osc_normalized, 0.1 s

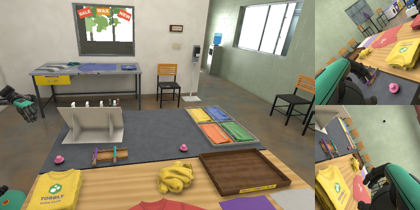R 560 -240 266, 61 -15 -78, 71 54 45, 35, tips 15 22 124, 24 72 125, 7 72 125, -10 40 66, -22 39 60. L 531 70 260, 35 -12 -93, -87 32 -37, 35, tips 14 -22 124, 23 -72 126, 6 -72 125, -10 -40 67, -21 -39 59. Base. Camera 1283 -843 806, -2 91 -41, 100 3 4

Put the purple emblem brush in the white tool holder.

[0.000, 0.000, 0.000, 0.000, 0.000, 0.000, 0.26, 0.000, 0.000, 0.000, 0.000, 0.000, 0.000, 0.000, 0.000, 0.000, 0.000, 0.000, 0.000, 0.000, 0.000, 0.000, 0.000, 0.000, 0.000, 0.000, 0.000, 0.000, 0.28, 0.000, 0.000, 0.000, 0.000, 0.000, 0.000, 0.000, 0.000, 0.000, 0.000, 0.000, 0.000, 0.000, 0.000, 0.000, 0.043, -0.139, 0.018]
